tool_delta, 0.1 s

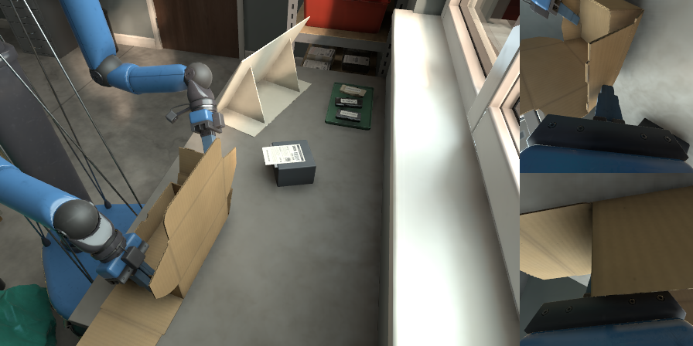R -232 711 362, 52 84 -17, 32 -1 95, 6. L -121 601 651, 18 64 -75, 24 70 67, 0. Base. Camera 738, 0 71 71, 100 0 0

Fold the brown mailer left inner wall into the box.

R505501507501499500494 L506472517500500500500 B500500500
